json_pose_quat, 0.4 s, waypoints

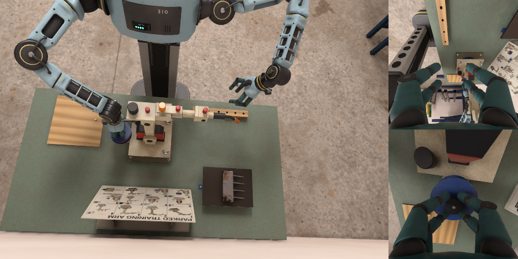R 405 -137 137, -1 0 -100, 99 16 -1, 11, tips 18 -13 131, 19 15 132, -19 16 131, -19 -14 132. L 275 353 320, 0 -50 -86, 100 0 0, 44, tips 18 31 131, 19 -30 131, -19 -31 131, -19 30 131. Base. Camera 797 96 1325, -33 9 -94, -5 99 11
{"right": {"position": [0.405, -0.137, 0.137], "rotation": [0.003, -0.650, -0.760, 0.002], "gripper": 0.011, "thumb": [0.018, -0.013, 0.131], "index": [0.019, 0.015, 0.132], "middle": [-0.019, 0.016, 0.131], "ring": [-0.019, -0.014, 0.132]}, "left": {"position": [0.275, 0.353, 0.320], "rotation": [0.185, 0.684, 0.681, -0.184], "gripper": 0.044, "thumb": [0.018, 0.031, 0.131], "index": [0.019, -0.030, 0.131], "middle": [-0.019, -0.031, 0.131], "ring": [-0.019, 0.030, 0.131]}, "base": [0.000, 0.000, 0.000]}

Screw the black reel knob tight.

{"right": {"rotation": [0.003, -0.650, -0.760, 0.003], "gripper": 0.000, "thumb": [0.018, 0.001, 0.124], "index": [0.019, -0.009, 0.119], "middle": [-0.019, -0.009, 0.119], "ring": [-0.019, 0.008, 0.119]}, "left": {"position": [0.276, 0.353, 0.320], "gripper": 0.045, "thumb": [0.018, 0.030, 0.131]}}
